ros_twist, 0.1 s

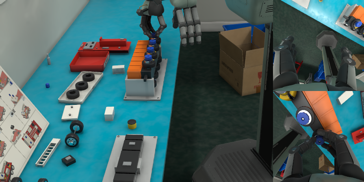R 406 -169 159, 1 0 -100, 65 -76 1, 17, tips 0 -15 143, 23 6 142, 0 20 147, -23 14 145. L 420 243 318, 0 0 -100, 0 -100 0, 126, tips 0 76 145, 23 -74 147, 0 -74 147, -23 -74 147. Base. Camera 826 1428 808, -17 -86 -49, -97 24 -7

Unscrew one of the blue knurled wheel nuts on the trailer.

right_twist: {linear: {x: -0.008, y: -0.001, z: -0.001}, angular: {x: 0.00, y: 0.00, z: 1.26}}
right_gripper: {position: 0.002}
right_thumb: {thumb_x: 0.000, thumb_y: 0.000, thumb_z: 0.000}
right_index: {index_x: 0.000, index_y: 0.000, index_z: 0.000}
right_middle: {middle_x: 0.000, middle_y: 0.000, middle_z: 0.000}
right_ring: {ring_x: 0.000, ring_y: 0.000, ring_z: 0.000}
left_twist: {linear: {x: 0.000, y: 0.000, z: 0.000}, angular: {x: 0.00, y: 0.00, z: 0.00}}
left_gripper: {position: 0.126}
left_thumb: {thumb_x: 0.000, thumb_y: 0.000, thumb_z: 0.000}
left_index: {index_x: 0.000, index_y: 0.000, index_z: 0.000}
left_middle: {middle_x: 0.000, middle_y: 0.000, middle_z: 0.000}
left_ring: {ring_x: 0.000, ring_y: 0.000, ring_z: 0.000}
cmd_vel: {linear: {x: 0.000, y: 0.000}, angular: {z: 0.00}}
